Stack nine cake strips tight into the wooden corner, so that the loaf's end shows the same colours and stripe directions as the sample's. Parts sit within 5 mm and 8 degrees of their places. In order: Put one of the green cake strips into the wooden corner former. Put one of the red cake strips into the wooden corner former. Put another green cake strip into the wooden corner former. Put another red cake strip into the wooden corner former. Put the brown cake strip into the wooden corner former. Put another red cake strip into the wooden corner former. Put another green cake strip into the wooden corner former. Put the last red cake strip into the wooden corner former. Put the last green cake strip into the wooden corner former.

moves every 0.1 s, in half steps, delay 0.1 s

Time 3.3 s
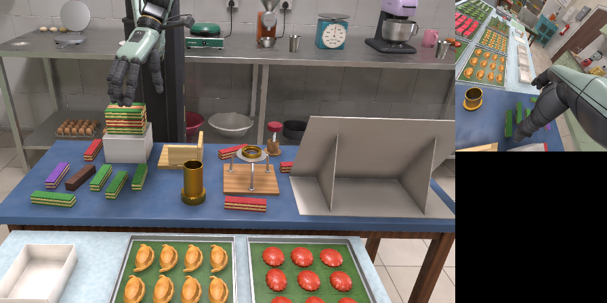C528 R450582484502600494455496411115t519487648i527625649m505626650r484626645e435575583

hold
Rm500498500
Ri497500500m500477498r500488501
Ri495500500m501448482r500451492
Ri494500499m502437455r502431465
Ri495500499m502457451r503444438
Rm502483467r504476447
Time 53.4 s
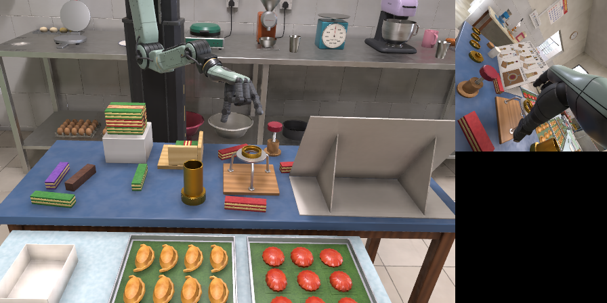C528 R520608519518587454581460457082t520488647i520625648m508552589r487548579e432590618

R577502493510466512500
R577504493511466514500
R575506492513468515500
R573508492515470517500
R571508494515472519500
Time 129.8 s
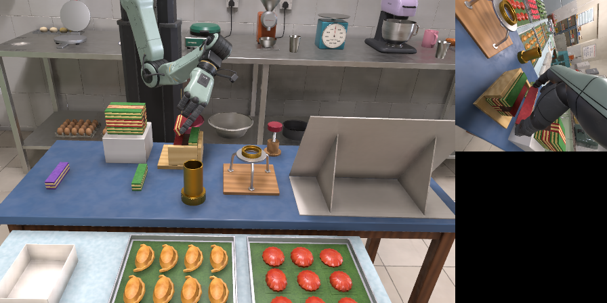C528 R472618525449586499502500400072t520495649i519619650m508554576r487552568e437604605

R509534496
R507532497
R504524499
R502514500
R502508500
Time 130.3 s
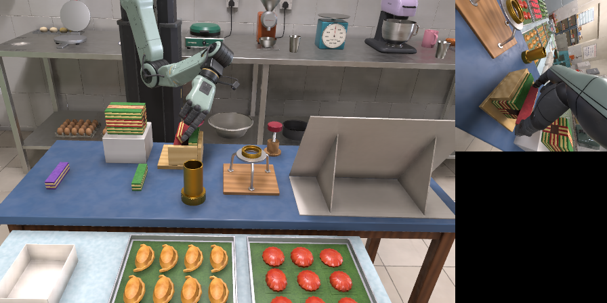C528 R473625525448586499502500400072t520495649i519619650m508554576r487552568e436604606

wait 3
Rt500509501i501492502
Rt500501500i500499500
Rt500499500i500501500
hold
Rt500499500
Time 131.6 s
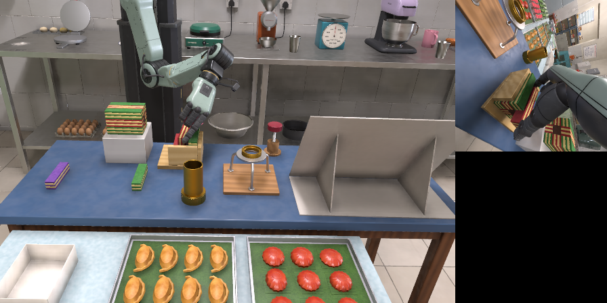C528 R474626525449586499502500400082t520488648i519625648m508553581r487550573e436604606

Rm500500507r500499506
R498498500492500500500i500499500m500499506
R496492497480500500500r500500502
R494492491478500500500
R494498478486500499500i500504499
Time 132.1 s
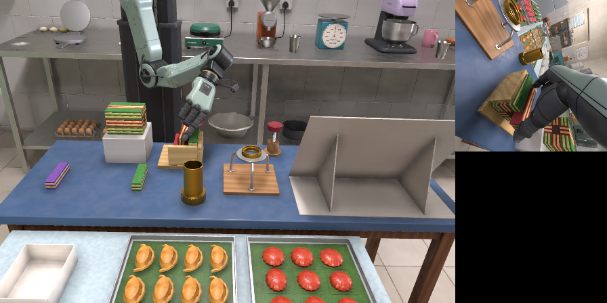C528 R473625523449585490502489401081t519487647i520620650m508552589r487548579e433605608

R496502471494500501500
R500502469
R500502478t500501500
R501500486
hold
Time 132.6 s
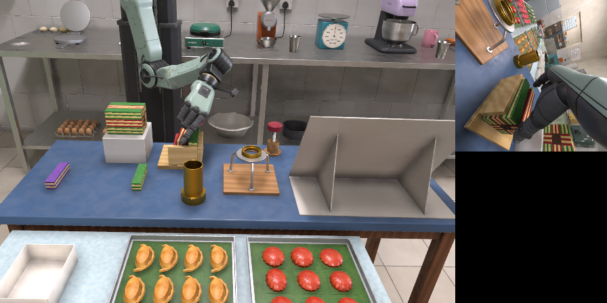C528 R473625517448585488502487401084t519485647i520624649m508552589r487548580e435605606

hold
Rt501504502
hold
R500500498t501505502
Rt500506502
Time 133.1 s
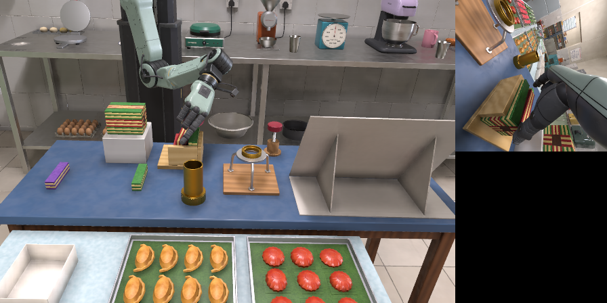C528 R473625517448585487502486401086t520484646i520624649m508552589r487548580e435605606

Rt500507502
R500500502t501508502
R498498510
R498490518t500507502
R498480522
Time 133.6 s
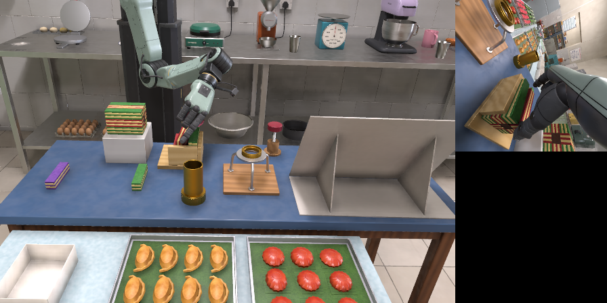C528 R473624519449585487502486401079t520491648i520624649m508552589r487548580e434605607

R495468515498500498500t499500500
R489458502493496493500t500496499
R480458486488492487500t500495499
R472464474483488482500
R467468469480486480500
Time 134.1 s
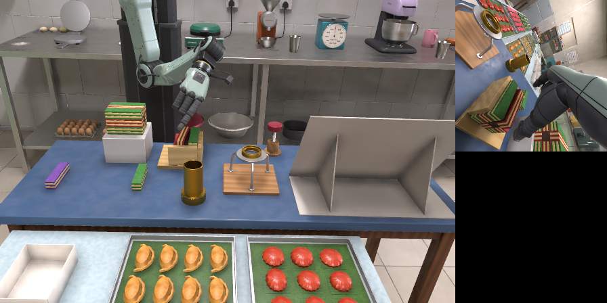C528 R469614517458588477506477403082t520487647i520624649m508552589r487548580e429606610

R466472467478486479500
R465478459478486479500
R461488448478486479500
R457504437481488482500
R454522426489490486500
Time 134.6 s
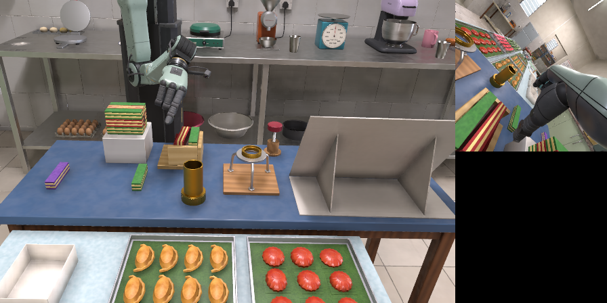C528 R460610503479588456512458410082t520487647i520624649m508552589r487548580e418608618

R454534424499496494500
R459540427512504502500
R467538439520508510500
R476536457528510514500
R481532474530510512500
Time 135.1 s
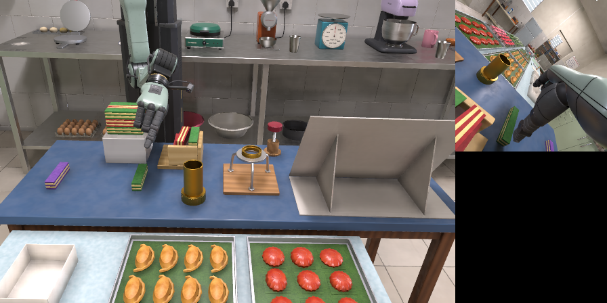C528 R450620486476592469510471405082t520487647i520624649m508552589r487548580e422606605

R481526482530510512500
R484524489530510512500
R487522493527508509500
R490524498519506506500
R492526500513504505500
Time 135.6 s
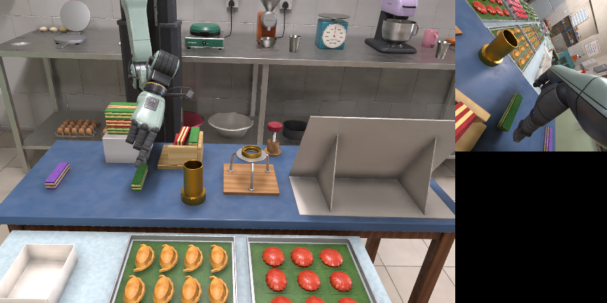C528 R445627484466594495504496400082t520487647i520624649m508552589r487548580e428602591

R496520501507502504500
hold
hold
R500500500
hold
R498512500
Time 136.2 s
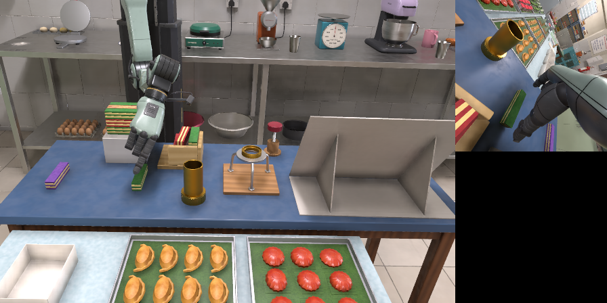C528 R445630484464593499503500400082t520487647i520624649m508552589r487548580e428602590

R496532499
R494546499
R494546499
R496536499
R498526500
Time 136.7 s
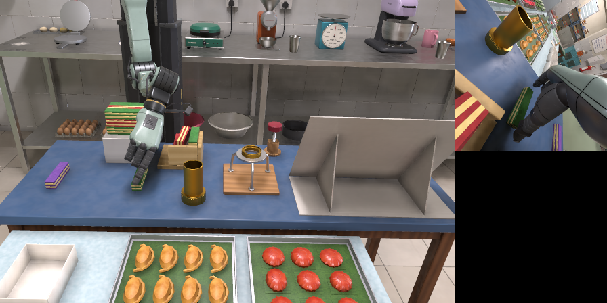C528 R443640484464593499503500400082t520487647i520624649m508552589r487548580e427603593

R498516500
hold
hold
hold
Rt500505501i500496501
Rt500509501i500493501
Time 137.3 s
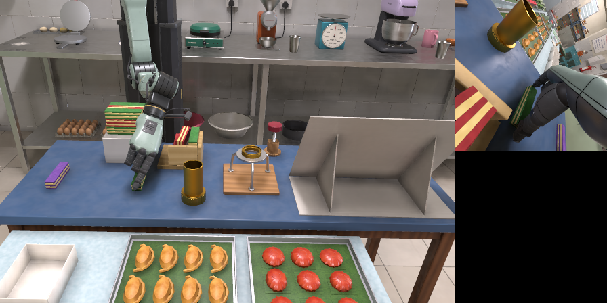C528 R443642484464593499503500400080t520488648i520622649m508552589r487548580e426603593

Rt500511501i500491501
Rt500502501i499500500
Rt500508504i500496501m500500498r500500498
Rt500507504i500498501m500500496r500500496
Ri500496501
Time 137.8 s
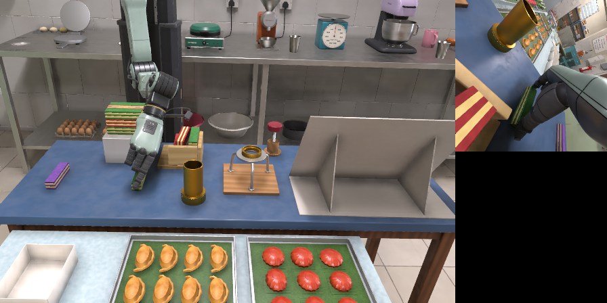C528 R443642484464593499503500400075t519491649i520619650m508552587r487548577e426603593

Rt500506502i500493502m500500496r500500497
R500496500t500508502i500492502m500500496r500501497
R500488500t500510503i500491502r500501497
R502476500t500511503i500491502m500500497r500501497
R502466498496500497500t500512503i500489502m500501497
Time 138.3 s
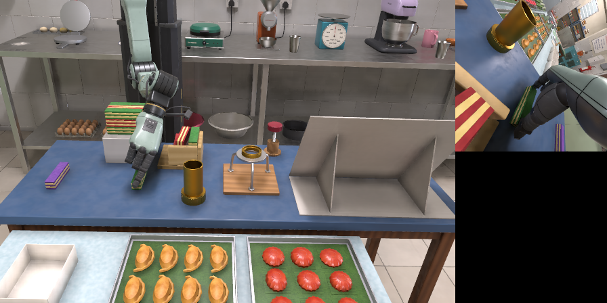C528 R443640484464593499503500400075t520491649i519618651m508552582r487550572e426603593

R507456497489498496500t500513503i501488502m500501497r500501498
R511450496481494494500
R515446497475492491500t500515503i501486503m500500498r500501498
R516446501471490490500
R518442510468490488500i500485503m500501498r500501498
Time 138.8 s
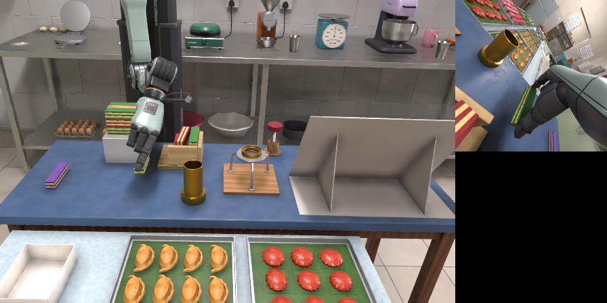C528 R446627482470594482507483402074t520493649i520618651m508553578r487551570e425604597

R522438521468490486500
R523438539472490486500
R522444565482494490500
R520462585
R518486595504500503500
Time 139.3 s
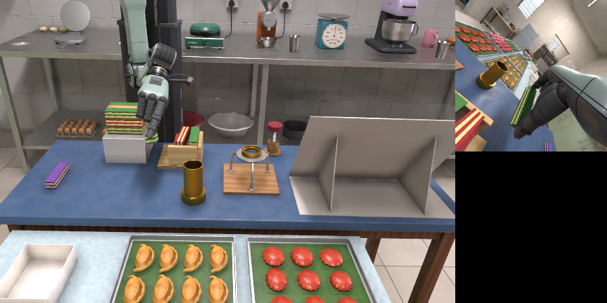C528 R453610496483589458511459409075t520491649i520617651m508554576r487552568e418608615

R515504589517504507500
R514512576526510511500
R514516562532512514500
R518516553536512515500
R520514545534512513500
